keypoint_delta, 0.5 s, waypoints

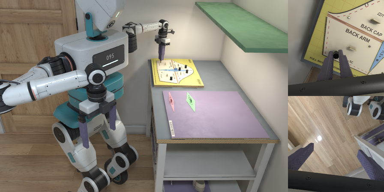R -151 629 768, 0 100 0, 62 0 79, 128. L 154 738 1848, 0 100 0, 56 0 -83, 15. Base. Camera 795, 1 51 86, 100 -3 0

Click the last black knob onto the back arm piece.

R500500500 L500516500492501511509501487 B500500500
